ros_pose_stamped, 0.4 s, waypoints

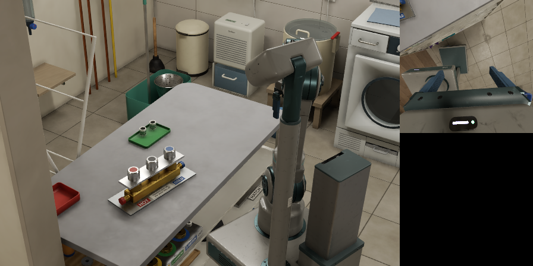R 272 -225 286, 0 0 -100, 0 -100 0, 110. Base. Camera -971 1144 1387, 66 -52 -55, -62 -79 0
pose: {position: {x: 0.2724, y: -0.2248, z: 0.2863}, orientation: {x: -1.000, y: 0.000, z: 0.000, w: 0.000}}
gripper: {position: 0.1100}
base: {forward: 0.0000, left: 0.0000, turn_left: 0.000}

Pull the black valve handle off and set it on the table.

pose: {position: {x: 0.2723, y: -0.2246, z: 0.2864}, orientation: {x: -1.000, y: 0.000, z: 0.000, w: 0.000}}
base: {forward: 0.0532, left: 0.0057, turn_left: 0.219}
